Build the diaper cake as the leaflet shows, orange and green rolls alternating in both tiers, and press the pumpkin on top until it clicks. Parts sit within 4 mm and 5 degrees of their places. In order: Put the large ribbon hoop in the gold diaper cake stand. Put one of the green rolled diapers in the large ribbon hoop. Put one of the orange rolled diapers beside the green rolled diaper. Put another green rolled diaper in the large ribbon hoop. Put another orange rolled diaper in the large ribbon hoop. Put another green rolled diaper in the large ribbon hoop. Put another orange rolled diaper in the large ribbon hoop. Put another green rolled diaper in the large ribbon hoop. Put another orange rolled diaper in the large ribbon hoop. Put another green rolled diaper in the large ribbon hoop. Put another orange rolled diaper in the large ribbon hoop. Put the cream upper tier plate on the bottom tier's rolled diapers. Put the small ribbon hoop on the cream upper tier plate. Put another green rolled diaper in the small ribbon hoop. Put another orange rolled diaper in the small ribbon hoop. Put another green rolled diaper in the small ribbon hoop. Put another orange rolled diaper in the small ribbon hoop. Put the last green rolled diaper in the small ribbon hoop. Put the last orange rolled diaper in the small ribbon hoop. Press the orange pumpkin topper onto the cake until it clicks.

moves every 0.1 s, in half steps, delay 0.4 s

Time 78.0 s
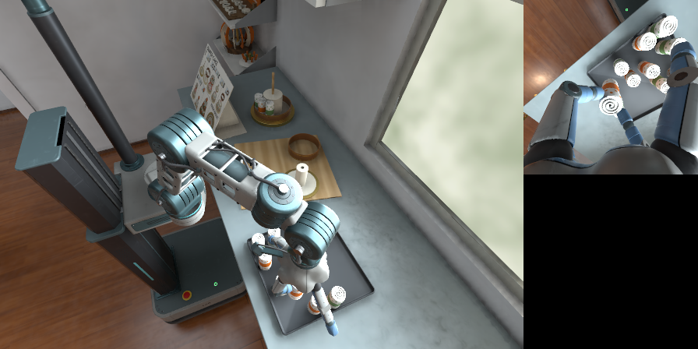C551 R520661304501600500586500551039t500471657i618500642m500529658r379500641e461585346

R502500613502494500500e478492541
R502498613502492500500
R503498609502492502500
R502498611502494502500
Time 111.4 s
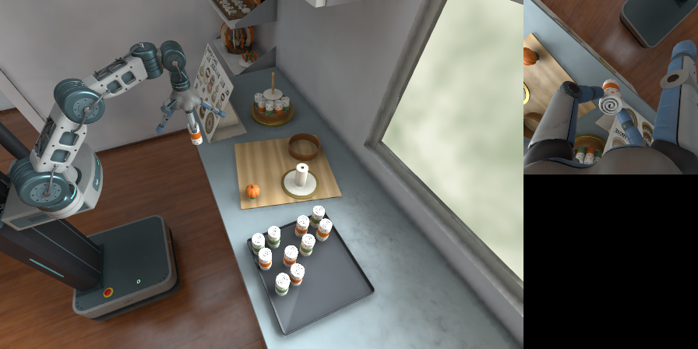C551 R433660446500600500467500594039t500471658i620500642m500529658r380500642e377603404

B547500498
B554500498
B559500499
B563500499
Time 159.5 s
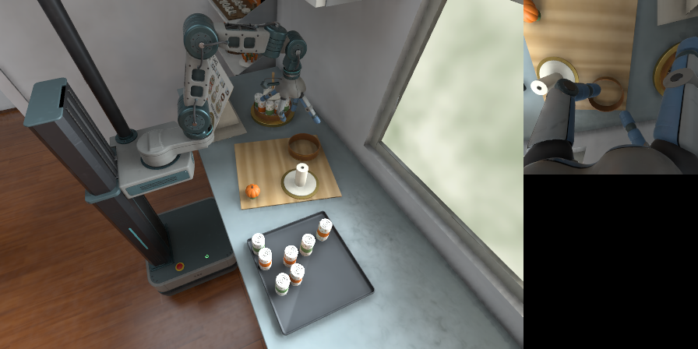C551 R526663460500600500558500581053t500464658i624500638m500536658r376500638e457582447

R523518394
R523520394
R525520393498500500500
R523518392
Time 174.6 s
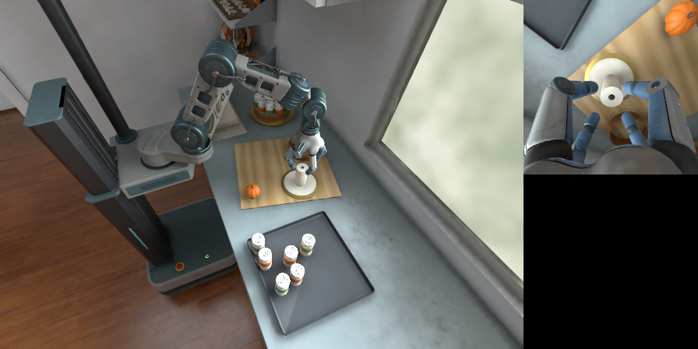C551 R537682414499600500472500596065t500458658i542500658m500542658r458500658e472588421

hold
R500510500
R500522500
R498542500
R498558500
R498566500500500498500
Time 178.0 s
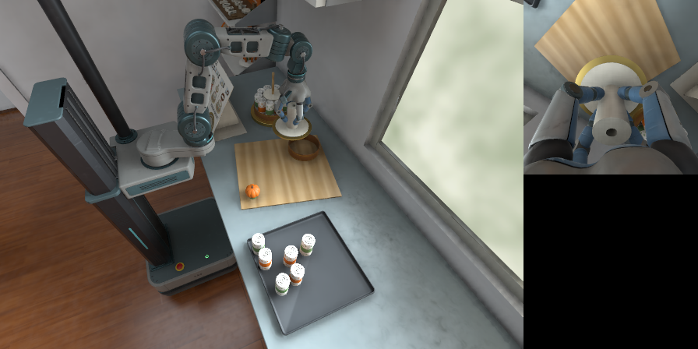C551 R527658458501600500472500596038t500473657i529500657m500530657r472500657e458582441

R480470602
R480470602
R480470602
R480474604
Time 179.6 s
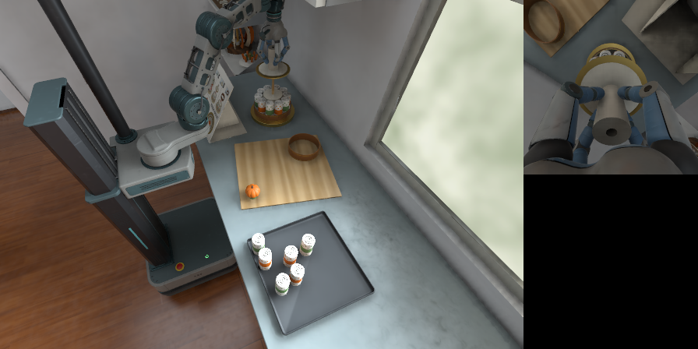C551 R512642532500600500472500596038t500473657i529500657m500530657r472500657e461592483

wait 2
R500506498
R503512496502500500500
R503516496
R500516498
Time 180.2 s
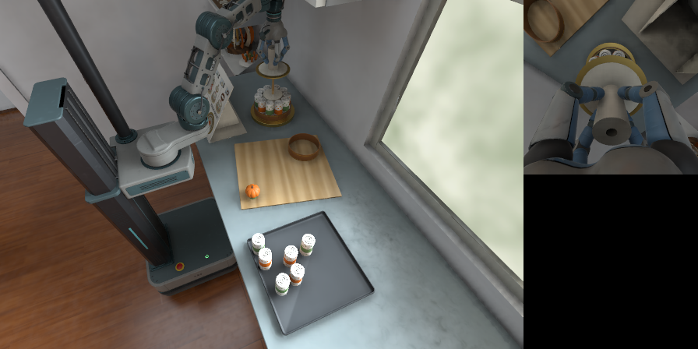C551 R512643532500600500472500596038t500473657i529500657m500530657r472500657e461592483

R500516500
R498514500e505504495
R498508500
Rt500515494m501476489
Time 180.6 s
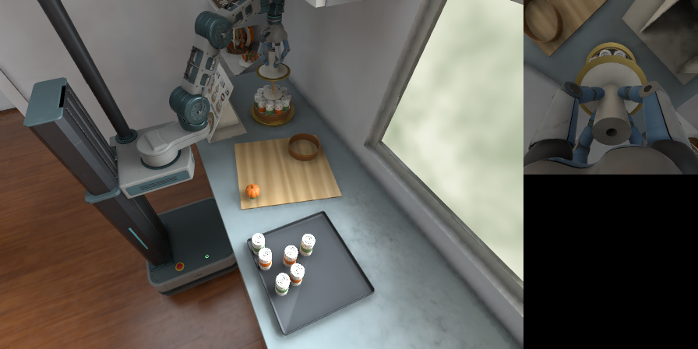C551 R513646531500600501472499596038t500473657i529500657m500530657r472500657e460592482

hold
hold
hold
R502512500e511510494
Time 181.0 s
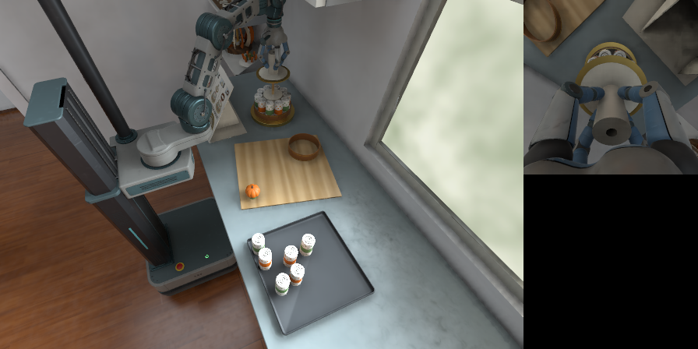C551 R513647531500600501472499596038t500473657i529500657m500530657r472500657e461593482

R502528500e522526489
R502550498e528546490
R500564500e528564488
R500572500e524576490
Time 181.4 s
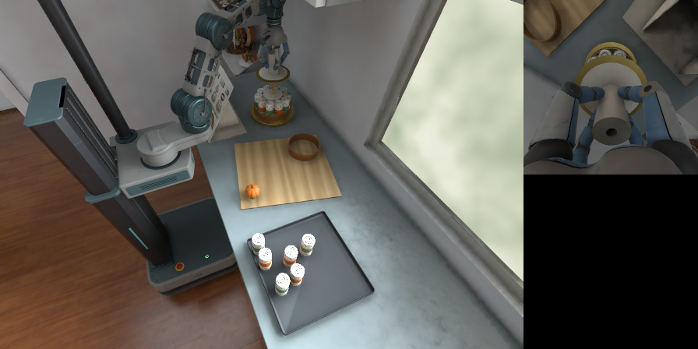C551 R512648532500600501472499596038t500473657i529500657m500530657r472500657e462593481

R498572500
R498564500
R498552500
R500536500
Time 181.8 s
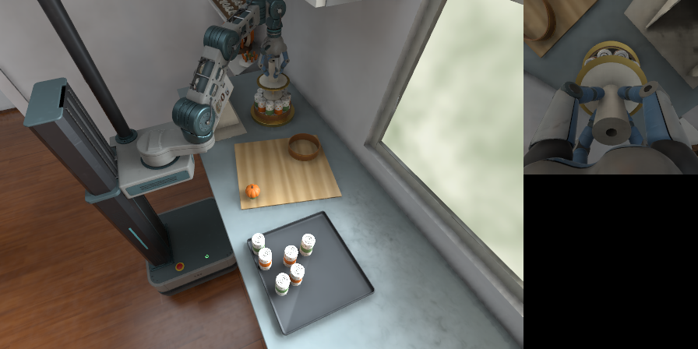C551 R513659531500600501472500596038t500473657i529500657m500530657r472500657e466601480

R500524500t500511496i482501492m501481492r517501493
R500512500t500504499i494500498m500493498r506500498
Rt500499500i501500500m500501500r499500500
Rt500497500i503500500m500503500r497500500
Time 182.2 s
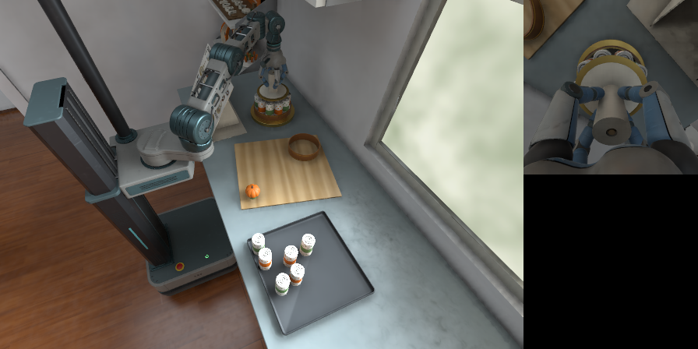C551 R513672531500600501472499596038t500473657i529500657m500530657r472500657e469615479

Rt500495500i505500500m500505500r495500500
Rt500492500i507500500m500507500r493500500
Rt500494500i505500500m500504500r495500500
Rt500497500i502500500
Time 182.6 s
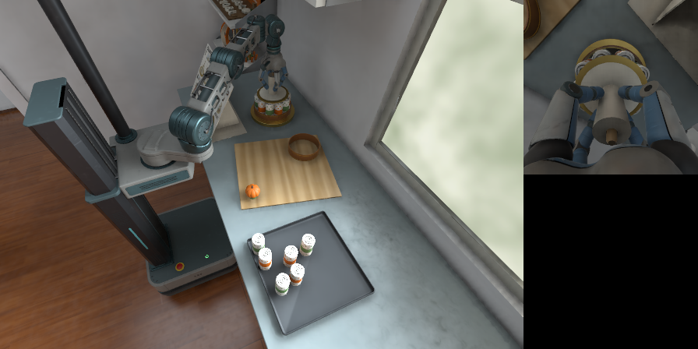C551 R513674531500600501472499596041t500471658i531500658m500531658r470500658e469618478

Rm500499500
hold
hold
R500488500
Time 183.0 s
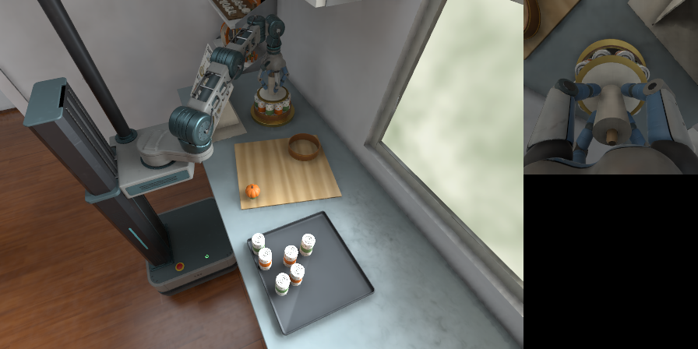C551 R513674531500600501472499596055t500463658i537500658m500537658r464500658e469618478

R500470500
R500440500
R500418500t500505500i494500500m500494500r505500500
R501414496498500500500
R502428488498502500500t500505500i494500500m500494500r505500500
R506454464498512500500t500505500i495500500m500495500r505500500
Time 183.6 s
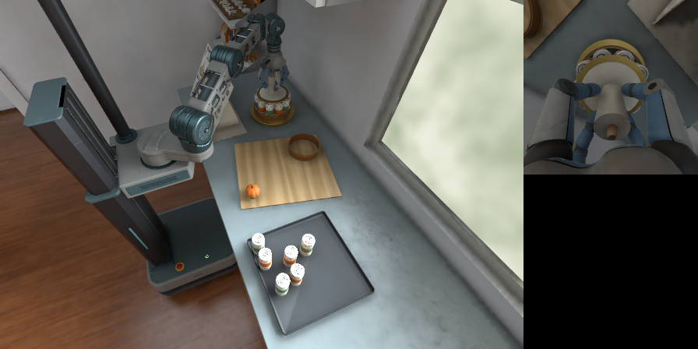C551 R513671531500600501472499596054t500463658i537500658m500536658r464500658e469616478

R512480435500524500500t500503499i495500498m500494498r505500499
R518504412500530500500t500512495i481500492m500481492r519500493
R520522400500534502500t500505499i493500498m500493498r506500498
R519534402500534502500t500510496i486500494m500486494r514500494e514534437
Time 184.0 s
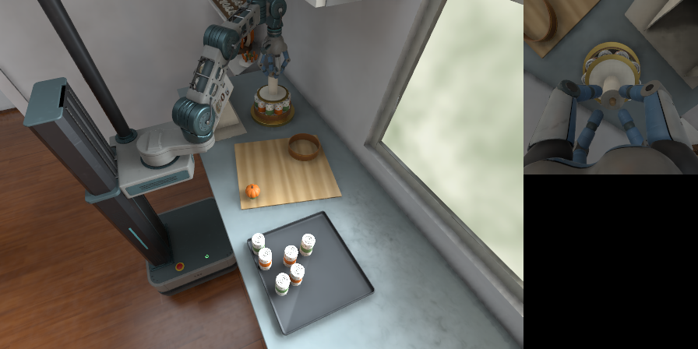C551 R513655530500600500472500596044t500468658i531500658m500531658r468500657e466599479

R519542402500534500500t500495503i509500504m500510504r492500504
R519544404500532500500
R519544402500532502500r490500504
R519544402498532502500
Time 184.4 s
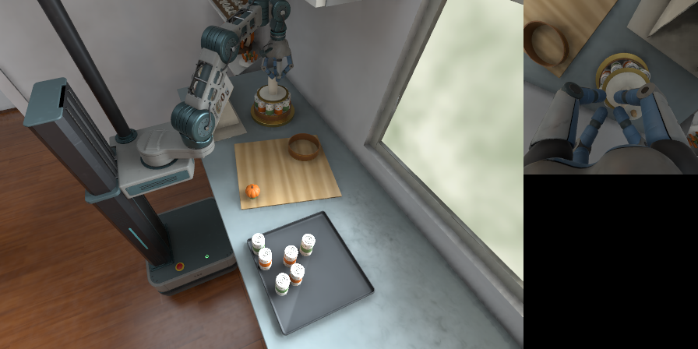C551 R517654514500600500492500600021t500478655i518500653m500518654r481500654e467598466

R519546404498534502500
R519544404500534500500
R519544402500532500500
R518542408500530500500
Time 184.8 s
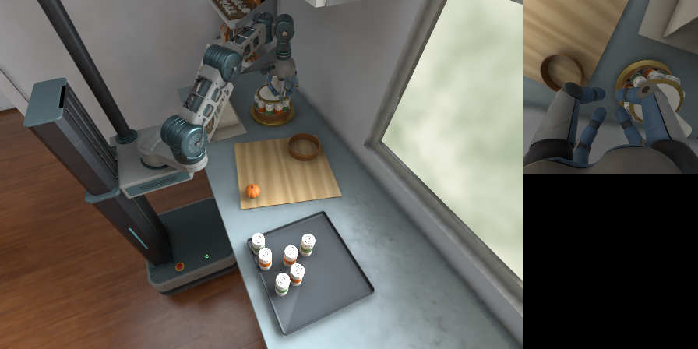C551 R521663493500600501517499599033t500473657i526500657m500526657r474500657e469607454

R517538418500528500500
R514528437500522502500
R508518461500514502500
R505508483498506500500
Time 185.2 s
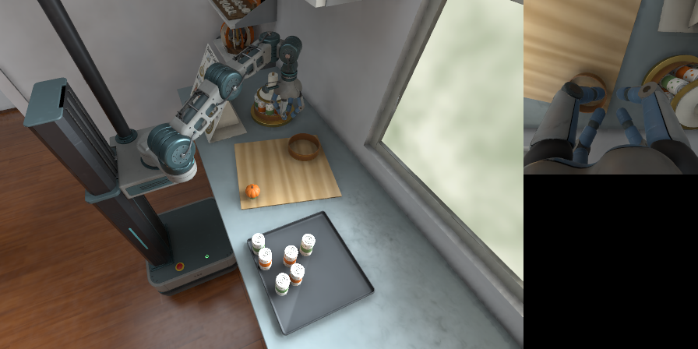C551 R526674470500600500543499590035t500473658i527500657m500527657r473500657e469619440

hold
hold
R500500500
hold
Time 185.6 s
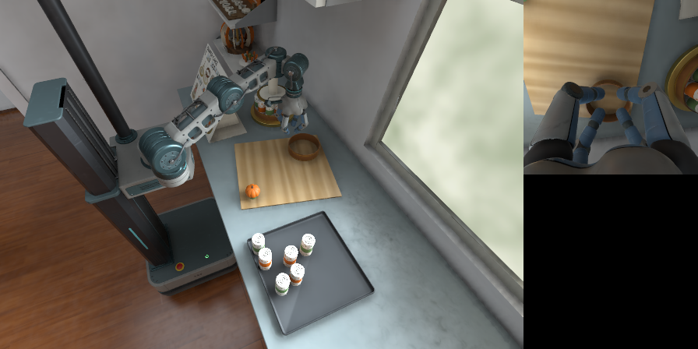C551 R528679459500600501555500584035t500473658i527500657m500527657r473500657e470623435

hold
R500512500
R500530500
R500558500
R500580500
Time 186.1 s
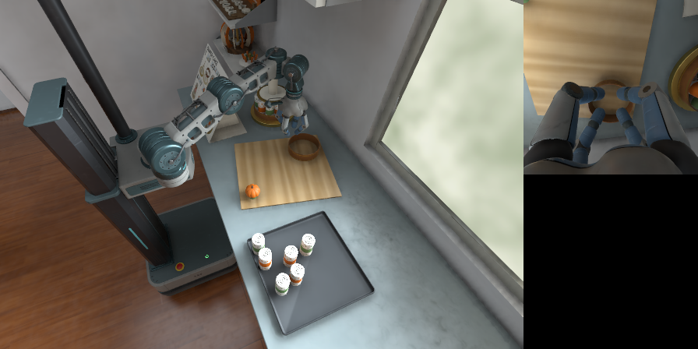C551 R528679458500600500555500584035t500473658i527500657m500527657r473500657e470623435

R500590500
R500588500t500505500i495500500m500495500r505500500
R498568500
R498542500t500505500m500495500r505500500e506546503
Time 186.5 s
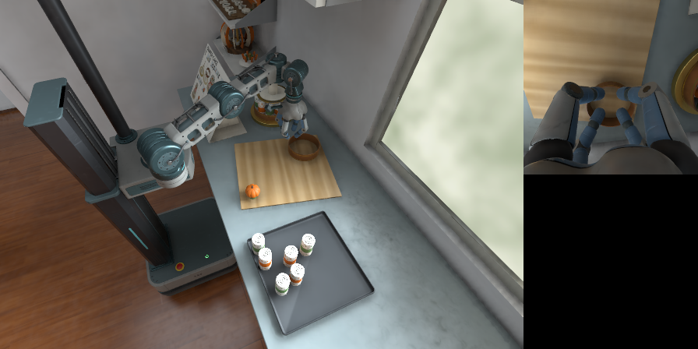C551 R528685459500600500555500584035t500473658i527500657m500527657r473500657e470629435

R500518500t500505500i495500500m500495500r505500500
Rt500505500i495500500m500495500r505500500
Rt500506500i495500500m500495500r505500500
Rt500506500i495500500m500495500r505500500
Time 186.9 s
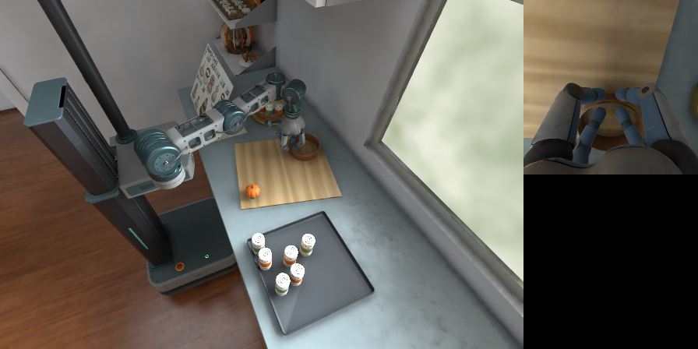C551 R528703459500600499555501584029t500477658i524500657m500524657r476500657e470646436

Rt500506500i495500500m500495500r505500500
Rt500506500i495500500m500495500r505500500
Rt500502500i495500500m500497500r505500500
Rt500500499i495500500m500500499r500500499
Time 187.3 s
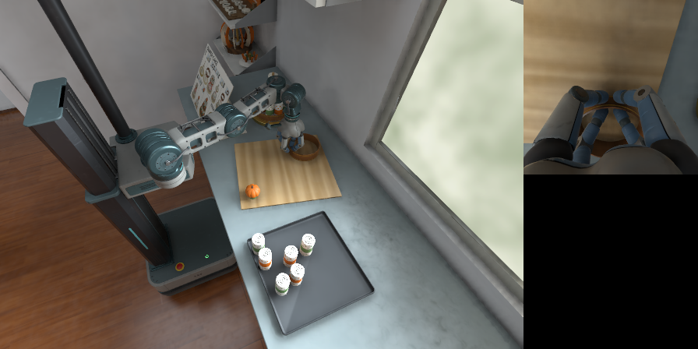C551 R528705458500600500555500584017t500483658i519500657m500519658r481500657e471649436

Rt500503499i499500500m500497499r502500499
R500494500t500515492i482500489m500480489r519500489
R500478500t500525484i468500476m500465476r534500476
R500452500t500530478i460500465m500459467r541500466
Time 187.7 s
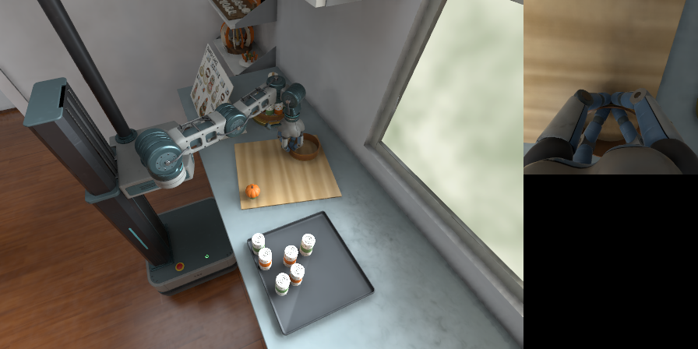C551 R528705458500600500555500584008t500488659i514500658m500515658r486500658e471649436

R500422500t500529479i461500466m500462468r540500467
R500400500
R500388500t500528480m500463469r539500468
R498388502
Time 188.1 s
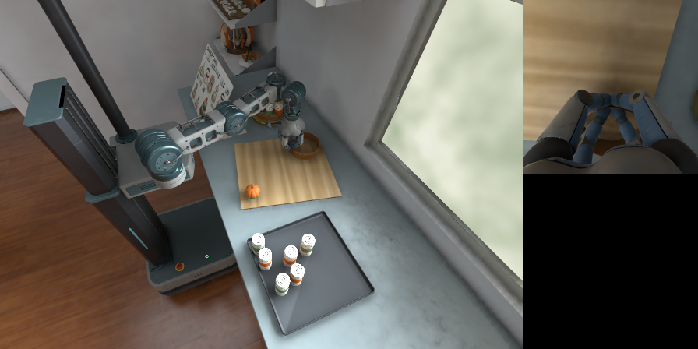C551 R528702458500600500555500584002t500490657i511500657m500511656r488500656e471647436

R495392507
R488406526500498500500
R475424555502492498500
R463442579503486496500
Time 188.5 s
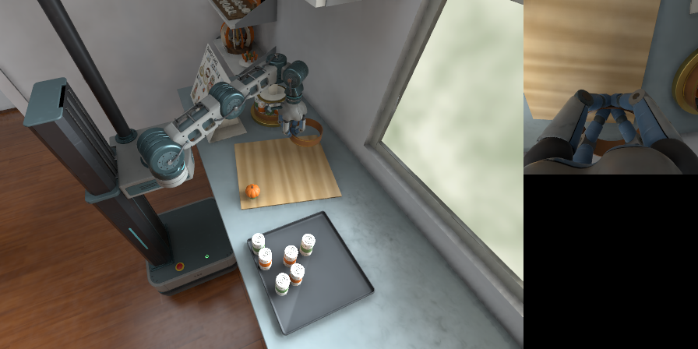C551 R528681458500600500555500584001t500490657i511500657m500510656r489500656e470628436

R456450590503482494500
R455454594503482494500
R455454594503484494500
R455454594501484496500
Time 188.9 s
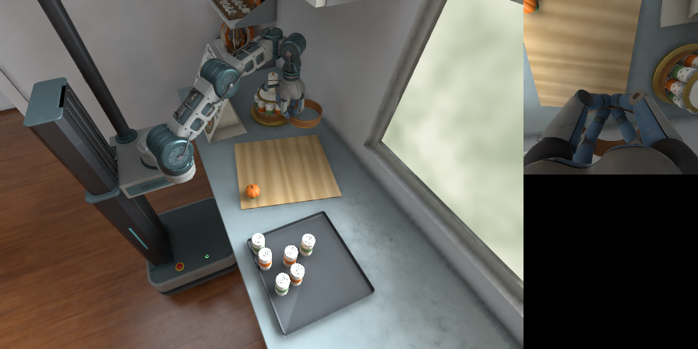C551 R525663466501600501552498586001t500490657i511500657m500510656r489500656e468608437

R455456594501484496500
R455460596503484494500
R453466596503484494500e479476553
R453472596503482494500
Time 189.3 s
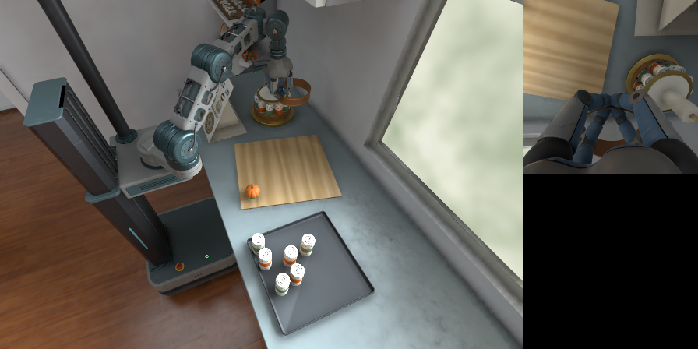C551 R515653486505600503540495591001t500490657i511500657m500510656r489500656e462601445

R455480596501482494500i461499466m500463470r539499468
R461486579501486494500
R473492555503490496500i461499466r539499468
R485496530i461499466r539499468
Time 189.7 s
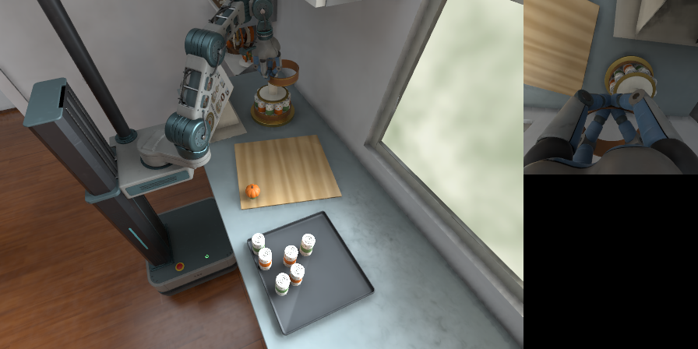C551 R505645506508600506529492595001t500490657i511500657m500510656r489500656e457593454

R494498511500498498500i461499466r539499468
Ri461499466r539499468
Ri461498466r539498468
Ri461498465r539498468
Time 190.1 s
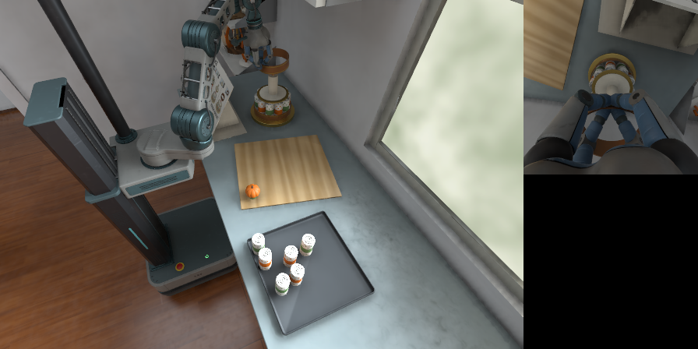C551 R497642521510599507519491598001t500490657i511500657m500510656r489500656e453591465

Ri461498465r539498468
Ri461498465r539498468
Ri461498465r539498468
Ri461498465m500464470r539498468
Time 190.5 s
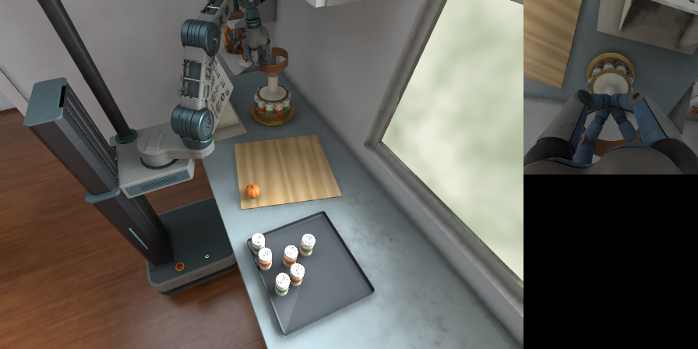C551 R497642522511599507519491598001t500490657i510500656m500510656r489500656e453590465

Ri461498465r539498468
Ri461498465r539498468
R502502500i461498465r539498468
R502510500500500502500i461498465r539498468
R502524500497500506500i461498465r539498468
R504546501495500509500i461498465r539498468
R505568505492500513500i461498465m500464471r539498468
R506584503492500513500i461498465r539498468
R506590503494500511500i460498465r539498468
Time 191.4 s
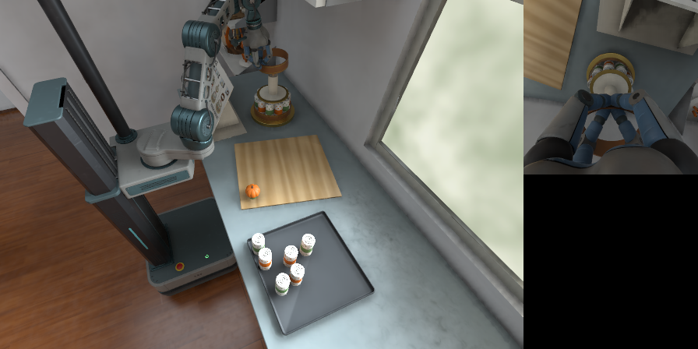C551 R497644522510599507519491598001t500490657i510500656m500510656r489500656e453591465

R504586501i460498465r539497468
R500576500i460498465r539497468
R498556500i460498465r539497468
R500540500i460497465r539497468
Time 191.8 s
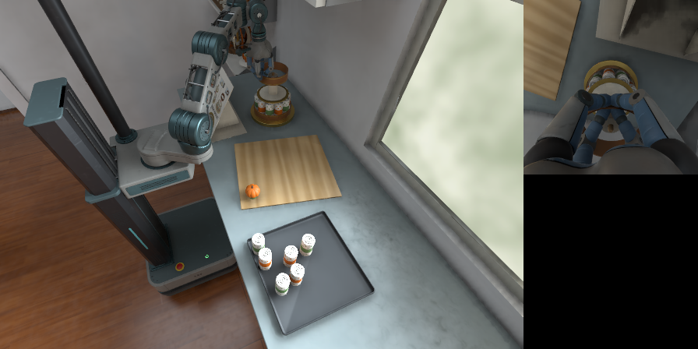C551 R498659522502600501520499598001t500490657i510500656m500510656r489500656e458601469

R502528500i460497465r539497468
R500522498t500521486i468498475m500472479r531498477
R500512498t500508496i488499493m500490494r511499494
R500504500t500499500i501500500m500501500r499500500
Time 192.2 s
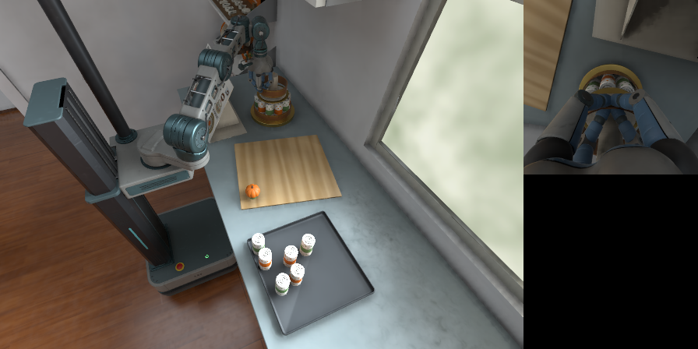C551 R498673522500600500520500598001t500490657i510500656m500510656r489500656e459616471

Rt500497500i503500500m500503500r497500500
Rt500495500i504500500m500504500r495500500
Rt500490500i509500500m500510500r490500500
Rt500489500i510500500m500511501r489500501
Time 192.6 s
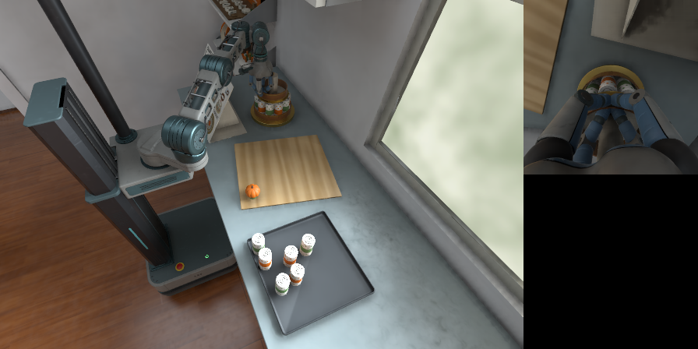C551 R498677522500600500520500598003t500490657i512500657m500511657r488500657e459621471

Rt500494500i506500500m500507501r495500501
Rt500499500i502500500m500502500
Ri499500500m500499500r502500500
hold
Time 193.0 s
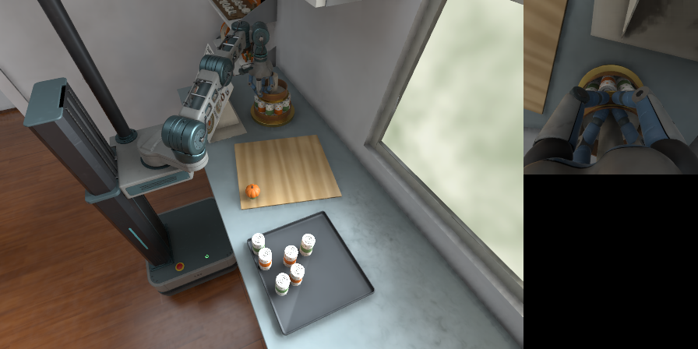C551 R498677522500600500520500598022t500479657i520500657m500520657r479500657e459621471

Rr501500500
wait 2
R500488500
R500472500
R500454498
R501444494e500442502
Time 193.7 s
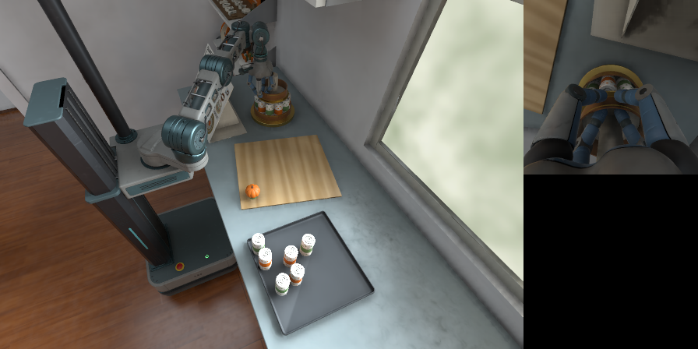C551 R498677522500600500520500598025t500478657i521500657m500522657r479500658e459621471

R510450477
R517468458498502500500
R529486430498504500500
R536496413500504500500
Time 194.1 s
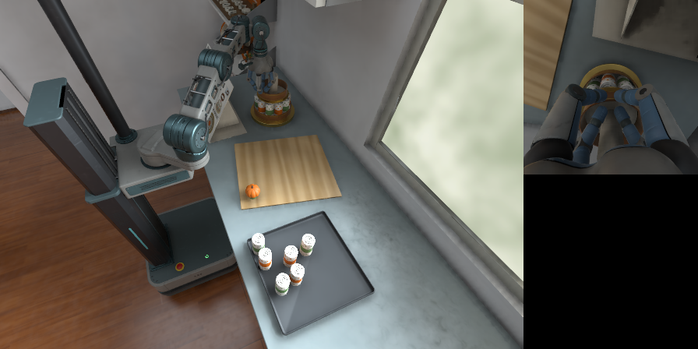C551 R499670522500600501520499598025t500478657i521500657m500522657r479500658e459616471

R539504403500504500500
R539506403500506502500
R537504409
R533504418500504500500
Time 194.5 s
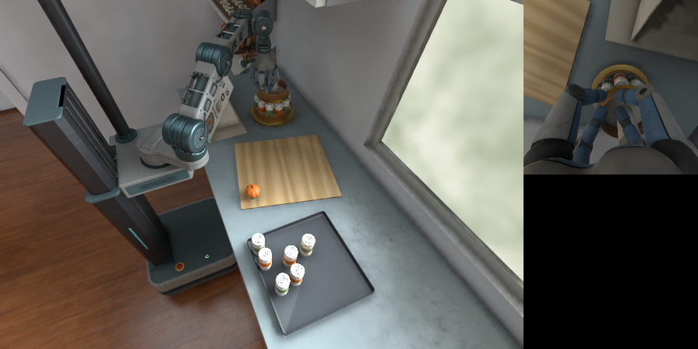C551 R503664511500600500521500598024t500478657i521500657m500522657r479500658e460608465

R524504439
R516502462498502500500
R509500483
R503500494
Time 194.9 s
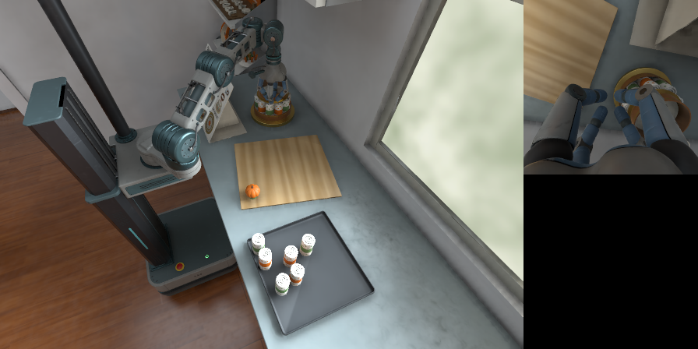C551 R511665492500600501524500597024t500478657i521500657m500522657r479500658e462609452

hold
hold
hold
Rt500497502i506500502m500503502r495500502
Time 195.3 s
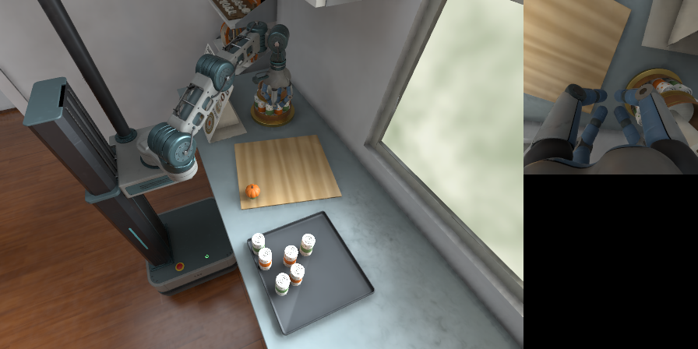C551 R515666484500600500526500597024t500478657i521500657m500522657r479500658e463609447

Rt500480506i526500507m500521506r473500507
Rt500457506i569500501m500546506r431500500
Rt500443500i589500484m500561500r411500483
Rt500452494i573500476m500552494r427500476
Rt500470493i541500478m500532493
Ri517500487r482500486
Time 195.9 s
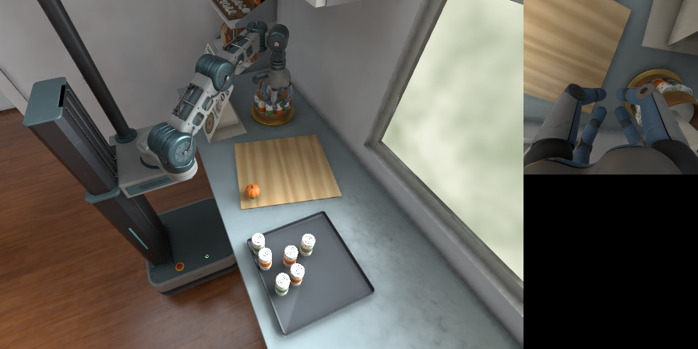C551 R514666484500600500526500597036t500472660i529500660m500527660r471500660e463609447

Rt500495499i507500494
Ri504500496
R501502492t500512500i502500498m500489500
R503502478
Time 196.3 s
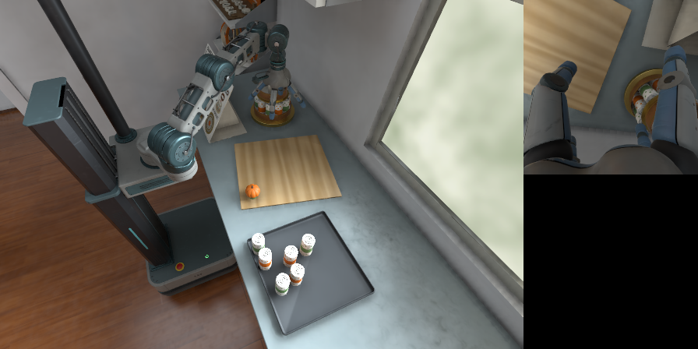C551 R514666484500600500526500597160t500409658i619500643m500590659r381500643e463609447

R507504455500502500500t500511499m500489499
R509508429500504500500t500511499m500490499
R511510407502504500500t500512500m500489500
R512512397502504500500t500513500m500488500
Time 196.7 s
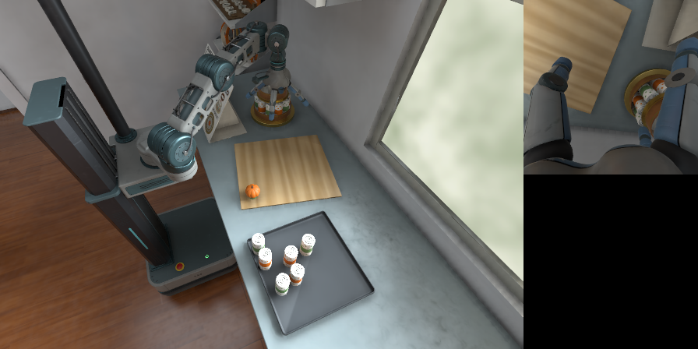C551 R515666484500600500526500597160t500410658i624500638m500591658r376500638e463609446

R513512393500504500500t500513500m500488500
R515512393498506502500t500512500m500489500
R515512391t500512500m500488500
R515514391500504500500t500512500m500488500e500512449
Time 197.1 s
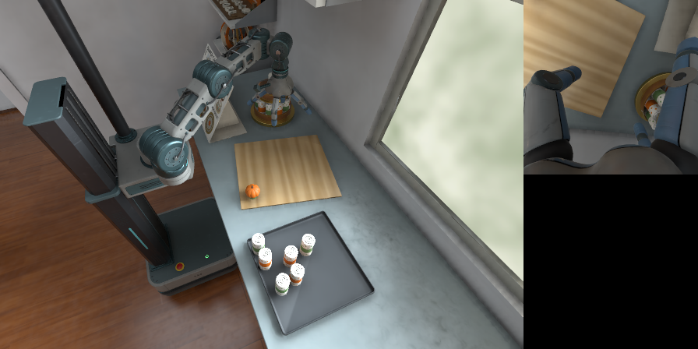C551 R517667470500600500528500596130t500427657i624500638m500576658r376500638e461611438

R513512393500506500500t500512500m500488500
R513512393500506500500t500512500m500488500
R515512391498504500500t500512500m500488500
R513512391498504500500t500507500m500488500
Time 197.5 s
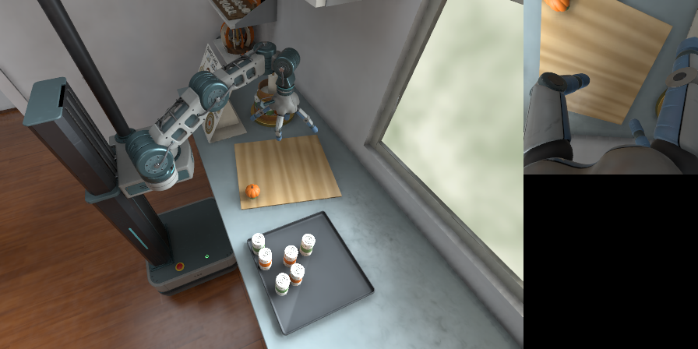C551 R520670447500600500531500595101t500442657i624500638m500562658r376500638e459613426

R514512395500506500500t500505500m500489500
R515512393500506500500t500504499m500494498r500500501
R515512391500506500500t500515495i496500504m500481493r502500502
R513512391t500504499i499500500m500492498r501500501
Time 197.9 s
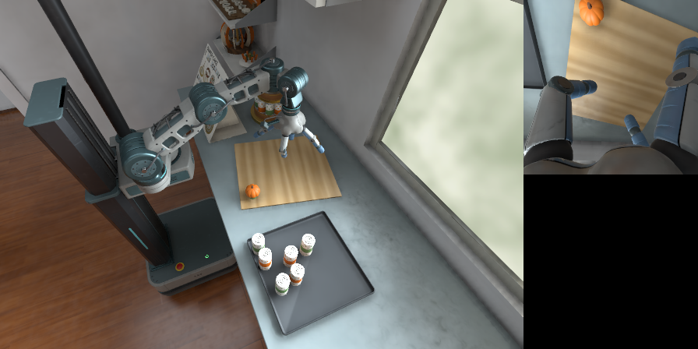C551 R523673424500600500534500594071t500458657i624500638m500548658r376500638e459616415

R513514393500504498500t500510497i496500504m500481494r505500505
R513512393498506498500t500493503i502500498m500507504r499500499
R515512393498506500500
R515512393500504500500t500492503m500512504
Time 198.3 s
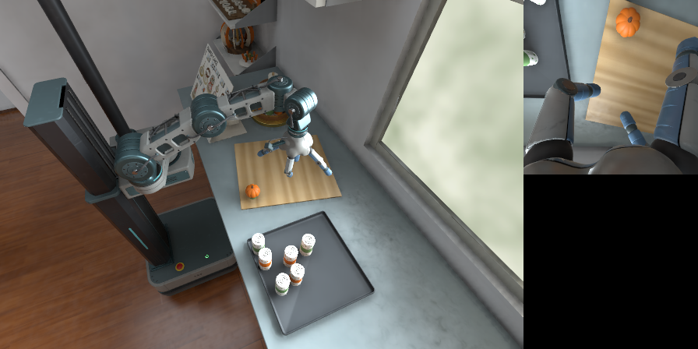C551 R526675402499600500537500593049t500467656i623500639m500535656r376500638e461619403

R515512393500504498500
R513512391498506498500r499500499e524514449
R512512395e531512454
R515512401500504500500e530512452
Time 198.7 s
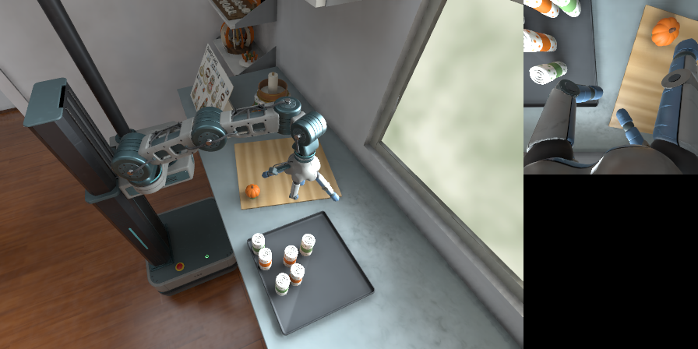C551 R530678376499600500541500591048t500465657i623500639m500533657r377500639e465622389

R511510419500504500500
R507506442498504498500
R505502470
hold
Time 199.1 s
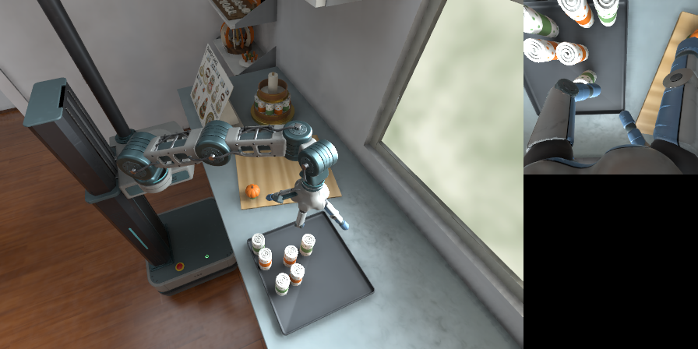C551 R533681354500600500543500590053t500464658i624500638m500536657r376500638e471625378

R500500498
hold
hold
hold
